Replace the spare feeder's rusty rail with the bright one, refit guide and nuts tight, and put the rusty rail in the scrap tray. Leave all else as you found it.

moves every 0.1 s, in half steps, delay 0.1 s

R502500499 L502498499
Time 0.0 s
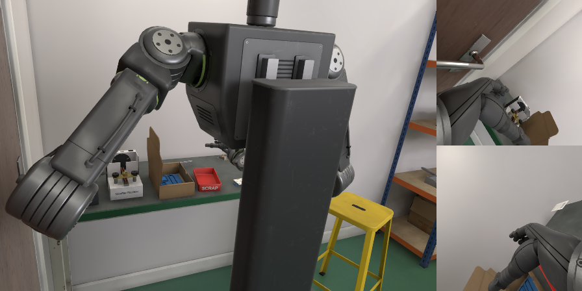C520 R503599540406495533534496594080t513490603i518589604m503590605r489590602l476588586e588589453 L417602460540501592591485461081t513510603i518411604m503411605r489410602l476412586e447561354

R515494493500504500500
R534484482499508498500
R560468468499516498500
R584456452498522496500 L502500499
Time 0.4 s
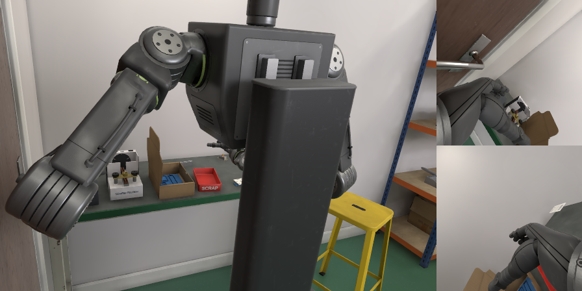C520 R508597538407496537537496593080t513490603i518589604m503590605r489590602l476588586e589588447 L417601460540501592591485461081t513510603i518411604m503411605r489410602l476412586e447561354

R601452442499526498500
R610454438499528498500
R614462436500530500500
R616472437501532502500e559428419
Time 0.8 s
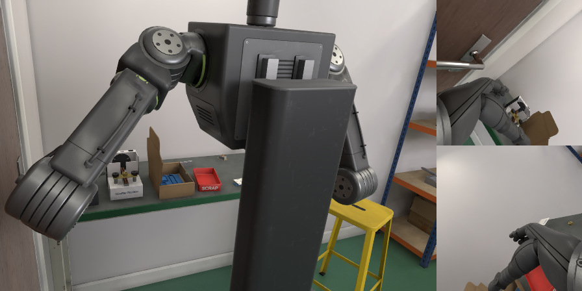C520 R529589526416498554554496584080t513490603i518589604m503590605r489590602l476588586e592579426 L417602460540501592591485461081t513510603i518411604m503411605r489410602l476412586e447561354

R614482438504532503500e586426453
R613490439504530505500e605424484
R597498448504526505500e591434497
R576502460502520504500e560448496
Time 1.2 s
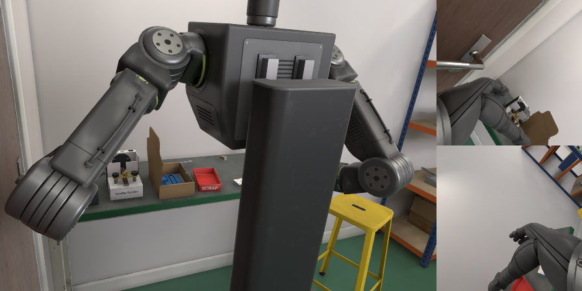C520 R547587516426496567567495574080t513490603i518589604m503590605r489590602l476588586e608566420 L417601460540501592591485461081t513510603i518411604m503411605r489410602l476412586e447561354

R546502476502514504500e529470495
R523500487
R507500497
hold
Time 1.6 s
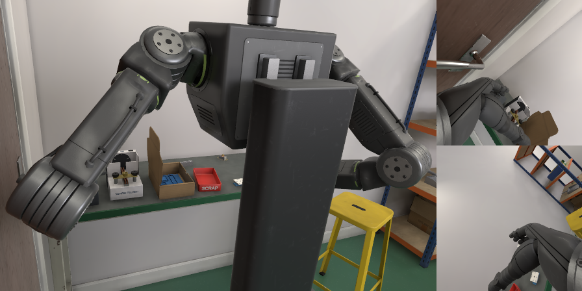C520 R551587514429495570570496571080t513490603i518589604m503590605r489590602l476588586e612562419 L417602460540501592591485461081t513510603i518411604m503411605r489410602l476412586e447561354

hold
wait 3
R501502502
hold
hold
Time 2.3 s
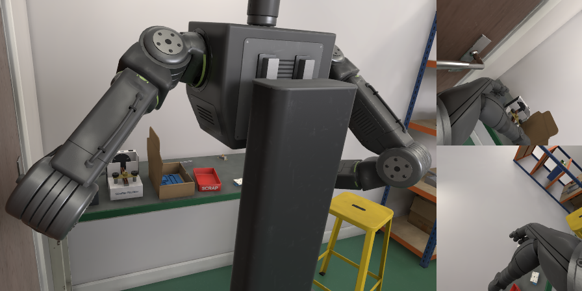C520 R551587514429494570570496571080t513490603i518589604m503590605r489590602l476588586e612562419 L417602460540501592591485461081t513510603i518411604m503411605r489410602l476412586e447561354

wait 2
R501500502 Lr500502500
Li501500500m501500500r500521501l501508504
Li502500500r501546487l503534504
Lm502500500r502551466l506553487
Lr502535454l505545465
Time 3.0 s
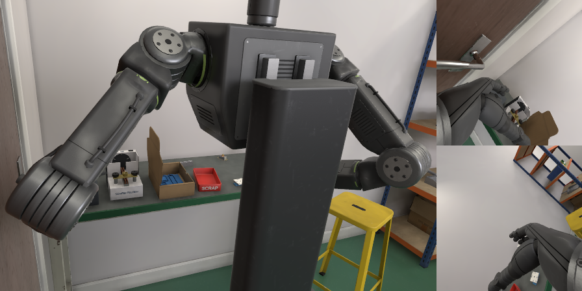C520 R552587514429494570570496571080t513490603i518589604m503590605r489590602l476588586e612562419 L417602460540501592591485461081t513510603i519411604m504411605r490443598l478432592e447561354

Ll503524462
Lr501502487l500503476
Lr500500498l500500493
Lr500500498l501500498 B501499500
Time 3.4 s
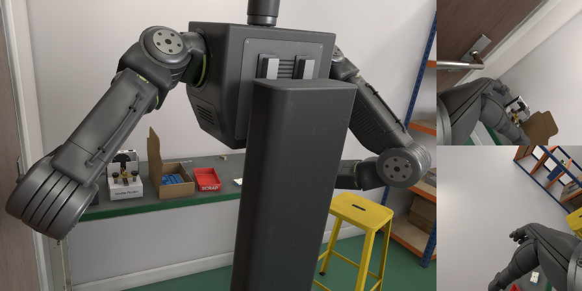C520 R552587514429494570570496571080t513490603i518589604m503590605r489590602l476588586e612562419 L417602460540501592591485461081t513511603i520411604m505411605r492466558l482467553e447561354

Ll501500497 B505493498
Lr500500498l500500498 B512482495
Lr500500499 B521470491
Ll500500499 B528459488
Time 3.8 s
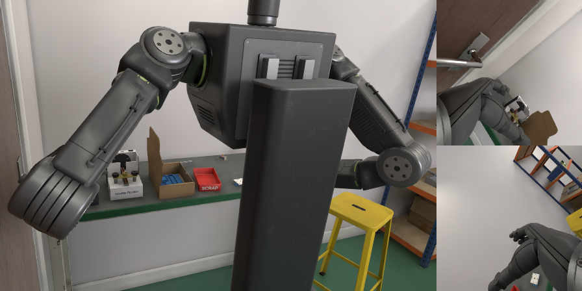C520 R554587517430494571571495570080t513490603i518589604m503590605r489590602l476588586e615562425 L419602464541501591590485460081t513511603i520411604m505411605r492466556l482467551e450561362

B533452485
B536447484
B537447484
R498498496 L498500496 B534449485
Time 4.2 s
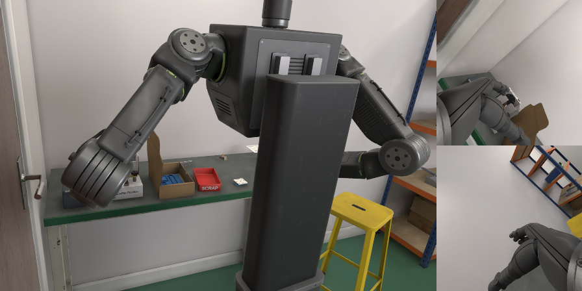C520 R572588542433495574574496567080t513490603i518589604m503590605r489590602l476588586e627562444 L435601496545502589588485456081t513511603i520411604m505411605r492466556l482467550e459561388

B530456486
B524465489
B517476493
B508488497
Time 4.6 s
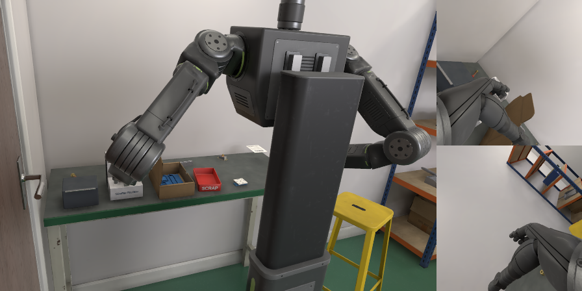C520 R585588558435495576576496564080t513490603i518589604m503590605r489590602l476588586e635562457 L446601516548502588587485453081t513511603i520411604m505411605r492466556l482467550e466561407

hold
hold
hold
hold
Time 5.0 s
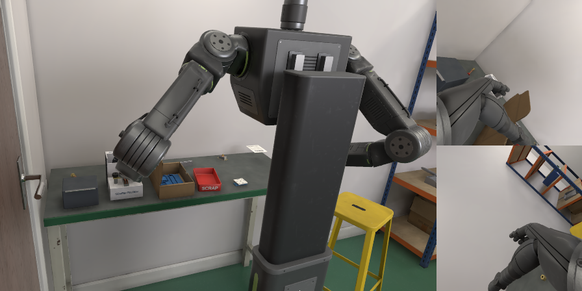C520 R584587557436494576576496564080t513490603i518589604m503590605r489590602l476588586e636562457 L445602515548501588587485453081t513511603i520411604m505411605r492466556l482467550e466561407

hold
L503498507
L493478514505504511500
L468420541518516543500
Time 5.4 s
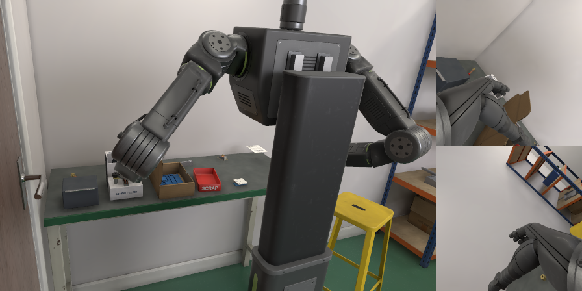C520 R585587558436494576576496564080t513490603i518589604m503590605r489590602l476588586e636562457 L446601516548502588587486452081t513511603i520411604m505411605r492466556l482467550e466561408

L448334577537530589500
L444256603554542629500
L467228599562544643500
L494264571557538626500
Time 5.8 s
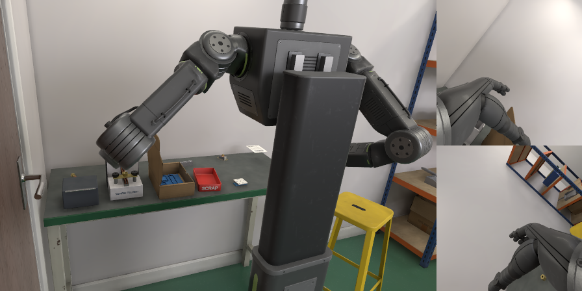C520 R584587557436494576576496564080t513490603i518589604m503590605r489590602l476588586e636562457 L437567531561515578563550441081t513511603i520411604m505411605r492466556l482467550e448554417

L509346538539524583500
L510424513
L507474501509502514500
hold
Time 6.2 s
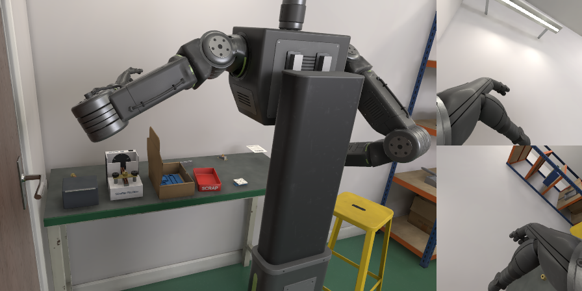C520 R584587558436494576576496564080t513490603i518589604m503590605r489590602l476588586e636562458 L438548535562525574533578446081t513511603i520411604m505411605r492466556l482467550e441548422

hold
hold
hold
L503498505
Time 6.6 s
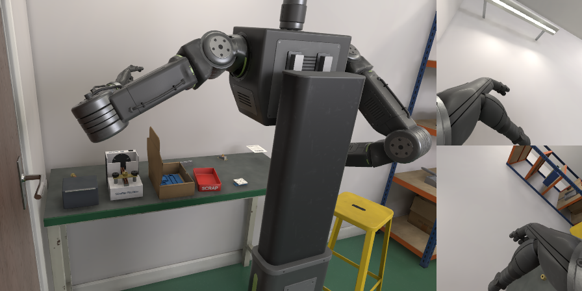C520 R584587558436494576576496564080t513490603i518589604m503590605r489590602l476588586e636562457 L438548535562525575533578447081t513511603i520411604m505411605r492466556l482467550e441549422

L501496511502498499500
L498494519504494500500e495506513
L494492529505490502500e493508519
L492490539507488501500e490510527
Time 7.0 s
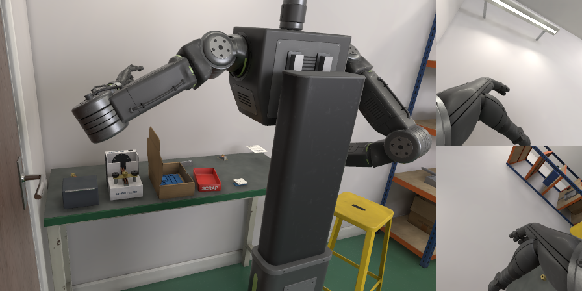C520 R585587558436494576576496564080t513490603i518589604m503590605r489590602l476588586e636562457 L438547537560523576534579449081t513511603i520411604m505411605r492466556l482467550e440550424

L492488548507486501500e487512535
L491488557506482504500e486514542
L491486566504480505500e484512547
L493486574501480506500e482510555
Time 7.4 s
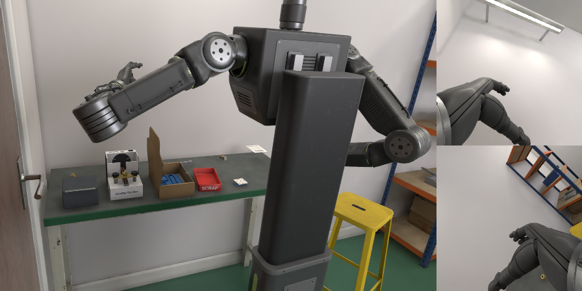C520 R584587558436494576576496564080t513490603i518589604m503590605r489590602l476588586e636562457 L435545547552521583537582456081t513511603i520411604m505411605r492466556l482467550e438552431

L496488581498480510500e478506561
L501490588494482511500e476502566
L507490591490482516500e474494572
L513492593485486520500e473484574
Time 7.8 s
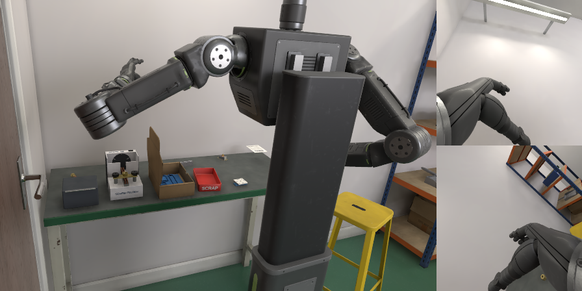C520 R584587558436495576576496564080t513490603i518589604m503590605r489590602l476588586e636562457 L435543562541525588537583459081t513511603i520411604m505411605r492466556l482467550e434552442

L521494592479488525500e474476576
L526496589472492531500e472466577
L533498584469498537500
L535500574465502543500
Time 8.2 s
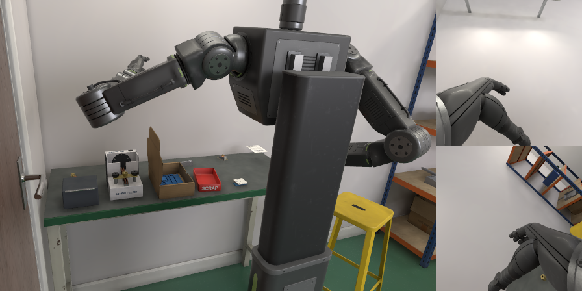C520 R584587558436494576576496564080t513490603i518589604m503590605r489590602l476588586e636562457 L437543576532540586528582451081t513511603i520411604m505411605r492466556l482467550e429547456

L534502564463508548500e475438569
L532502549461510554500e478430566
L527500534458516557500e480422556
L519498518460520561500e483414548
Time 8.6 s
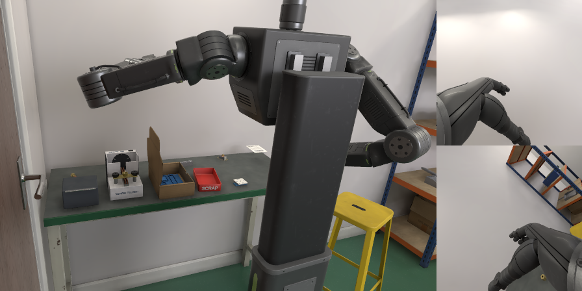C520 R584587558436495576577496564080t513490603i518589604m503590605r489590602l476588586e636562457 L442545587520565573503574433081t513511603i520411604m505411605r492466556l482467550e425536467

L512496503460524561500e485408540
L504492489460526561500e489402527
L493486477461528558500e492404521
Re501500502 L484478466464530554500e496408511
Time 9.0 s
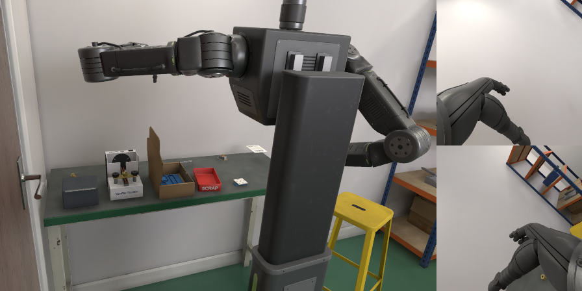C520 R584587558436494576576496564080t513490603i518589604m503590605r489590602l476588586e636562457 L443545587502585553469551420081t513511603i520411604m505411605r492466556l482467550e423520473

L477472456466532549500e501410502
L474466448467532544500e503416492
L471462443471530538500e506418489
L470460441473528532500e508428483
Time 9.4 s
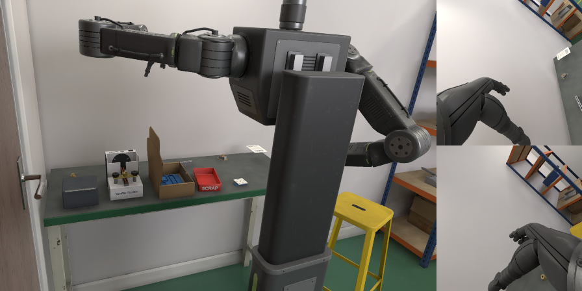C520 R584587558436494576576496564080t513490603i518589604m503590605r489590602l476588586e636562458 L439542579484592537443522421081t513511603i520411604m505411605r492466556l482467550e423506472

L472458440478528528500e509434481
L476456443480526523500e510442478
L479458446484524518500e510448478
L481460449487522515500e510456478
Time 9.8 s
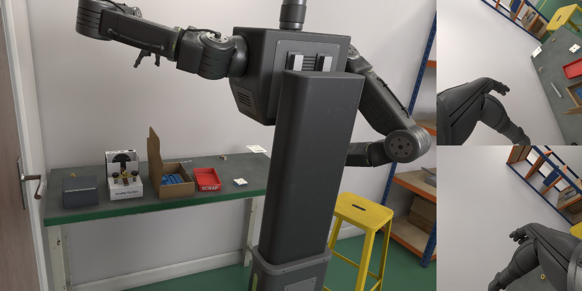C520 R584587558436494576576496564080t513490603i518589604m503590605r489590602l476588586e636562458 L433534568474592528428501431081t513511603i520411604m505411605r492466556l482467550e425495468

L483466455490520511500e510462478
L489470461491516509500e508470483
L492476468494512505500e507476486
L496482478495508504500e505484491
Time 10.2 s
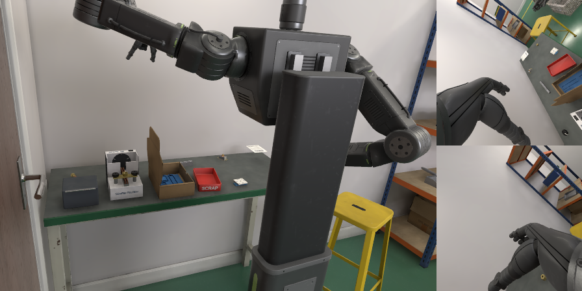C520 R584587558436494576576496564080t513490603i518589604m503590605r489590602l476588586e636562458 L430529561472592526422493438081t513511603i520411604m505411605r492466556l482467550e426490464

L498488486496506502500e504490494
hold
hold
hold
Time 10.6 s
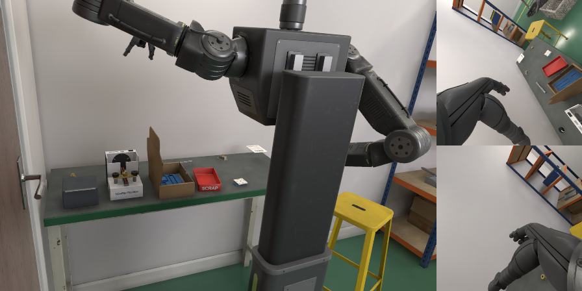C520 R584587558436494576576496564080t513490603i518589604m503590605r489590602l476588586e636562458 L429527559472593525420491441081t513511603i520411604m505411605r492466556l482467550e427489463

hold
hold
L504496498
L505496497
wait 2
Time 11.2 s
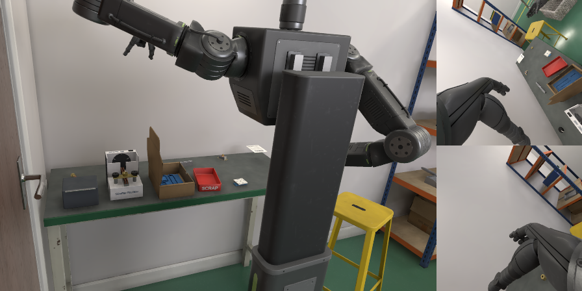C520 R584587558436494576576496564080t513490603i518589604m503590605r489590602l476588586e636562458 L429527559472593525420491441081t513511603i520411604m505411605r492466556l482467550e427489463

hold
L497516488498494496500t500497501i500505501m500503500
L486538475496490491500t500492501i500511501m500508500e488536479
L475564461492482484500t500488501i500514501m500512500e482558466
L467582449491478480500t500488500i500512500m500512500e481568460
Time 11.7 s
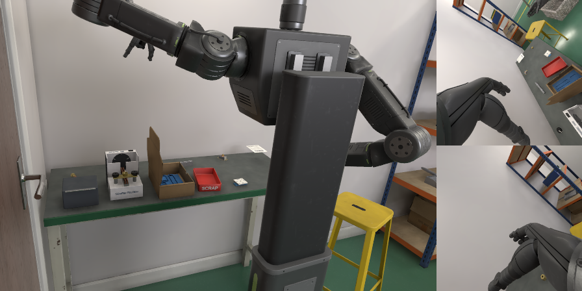C520 R585587558436494576576496564080t513490603i518589604m503590605r489590602l476588586e636562458 L428531557474594523421493438076t513506604i520419606m505415605r492466556l482467550e425493461

L461594441489474476500t500489500i500511500m500512500
L461600439488474475500t500488500i500511500m500512500
L461602439486474475500t500487500i500510500m500512500
L463602440485474476500t500494500i500505500m500505500
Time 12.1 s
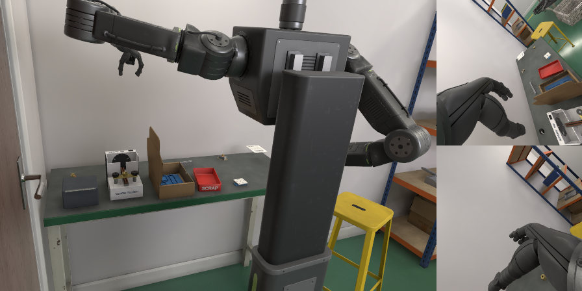C520 R584587558436495576576496564080t513490603i518589604m503590605r489590602l476588586e636562458 L421547547484598513431499428047t513491605i520433606m505430605r492466556l482467550e423504453

L464598442484474479500t500496500i500503500m500505500
L466590445484474481500t500501500m500501500
L473572455489480485500t500491499i500506499m500505499r500500499e500532480
L480552467492484488500t500499500i500501500m500502500r500500499
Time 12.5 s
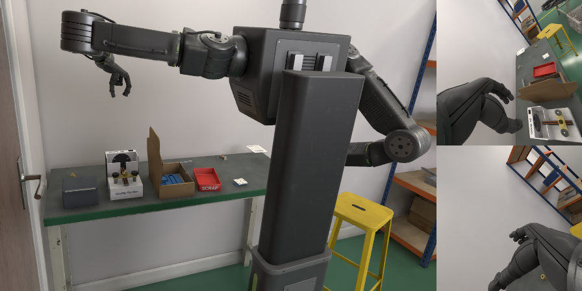C520 R584587558436495576576496564080t513490603i518589604m503590605r489590602l476588586e636562458 L414566536497600502444500417036t513486604i520438605m505437605r492466556l482467550e423510448

L491528480t500493499i500503499m500504499
Lt500502500i500497500m500499500r500500501
Lt500501500
L503498501
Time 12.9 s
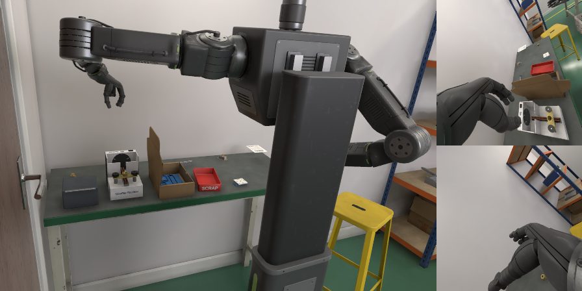C520 R584587558436495576576496564080t513490603i518589604m503590605r489590602l476588586e636562458 L413570533500600500447500415030t513482604i520439605m505439605r492466555l482467550e423512447

hold
L503500501
R502506499 L503504501
R502516499e499514498 L504514498e500514500
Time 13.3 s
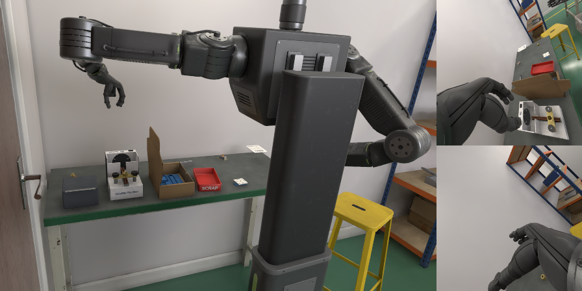C520 R584588558436494576576496564080t513490603i518589604m503590605r489590602l476588586e636562458 L413570534500600500447500415033t513483604i520438605m505437605r492466556l482467550e423512447

R502528499e499528498 L504526498e500528500
R503540501e499542498 L504540498e500544500
R504550500e500550500 L503550501e501550502
R504562500e500556504 L503560501e499556503
